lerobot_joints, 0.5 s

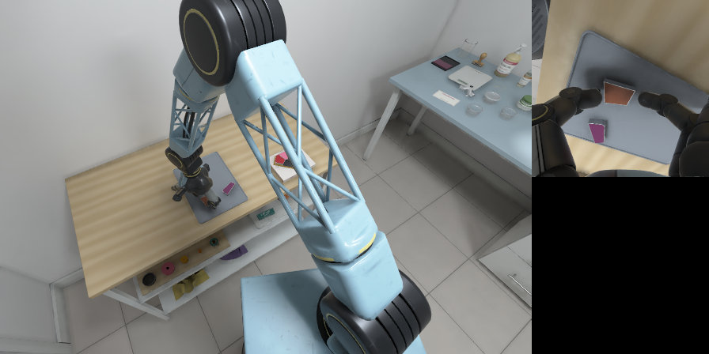R joints -29 45 10 111 -17 26 3, 546 369 31, 0 -1 -100, 66 75 -1, 47, tips 0 -36 158, 30 124 157, 0 34 160, -30 124 157. Torso joints 541. Camera 12 194 882, 58 -7 -81, -13 -99 0
{"j1.pos": -29.2, "j2.pos": 44.7, "j3.pos": 10.1, "j4.pos": 111.0, "j5.pos": -16.9, "j6.pos": 26.1, "j7.pos": 3.1, "grip.pos": 31, "thumb_x.pos": 0.0, "thumb_y.pos": -36.2, "thumb_z.pos": 158.0, "index_x.pos": 30.3, "index_y.pos": 124.4, "index_z.pos": 157.3, "middle_x.pos": 0.0, "middle_y.pos": 34.0, "middle_z.pos": 160.3, "ring_x.pos": -30.3, "ring_y.pos": 124.2, "ring_z.pos": 157.0, "t1.pos": 540.7}

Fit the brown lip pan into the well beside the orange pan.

{"j1.pos": -29.3, "j2.pos": 46.0, "j3.pos": 9.8, "j4.pos": 111.0, "j5.pos": -17.1, "j6.pos": 24.4, "j7.pos": 3.2, "grip.pos": 31, "thumb_x.pos": 0.0, "thumb_y.pos": -36.5, "thumb_z.pos": 158.1, "index_x.pos": 30.3, "index_y.pos": 124.3, "index_z.pos": 157.6, "middle_x.pos": 0.0, "middle_y.pos": 34.1, "middle_z.pos": 160.2, "ring_x.pos": -30.3, "ring_y.pos": 124.3, "ring_z.pos": 156.9, "t1.pos": 540.7}
